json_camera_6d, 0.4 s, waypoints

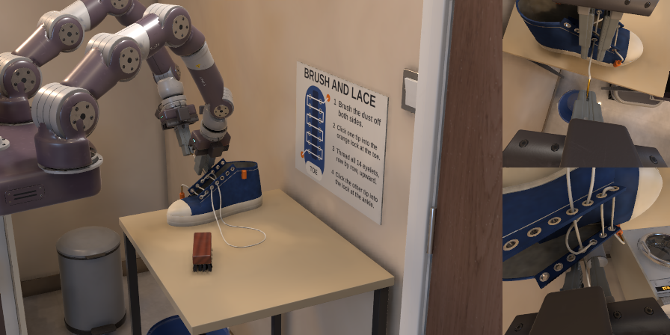R -131 1 1929, -24 73 64, -85 16 -50, 16. L -176 -47 1991, 27 96 -6, -86 21 -46, 2. Base. Camera 782, -1 -94 -35
{"right": {"position": [-0.131, 0.001, 1.929], "rotation": [0.468, 0.663, -0.584, -0.851, 0.159, -0.501], "gripper": 0.016}, "left": {"position": [-0.176, -0.047, 1.991], "rotation": [0.430, -0.171, -0.886, -0.862, 0.215, -0.460], "gripper": 0.002}, "base": [0.000, 0.000, 0.000]}

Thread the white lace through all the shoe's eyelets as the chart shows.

{"right": {"position": [-0.131, 0.001, 1.929], "rotation": [0.468, 0.663, -0.584, -0.851, 0.160, -0.500], "gripper": 0.000}, "left": {"position": [-0.176, -0.047, 1.991], "rotation": [0.430, -0.172, -0.886, -0.862, 0.215, -0.460], "gripper": 0.000}, "base": [0.000, 0.000, 0.000]}
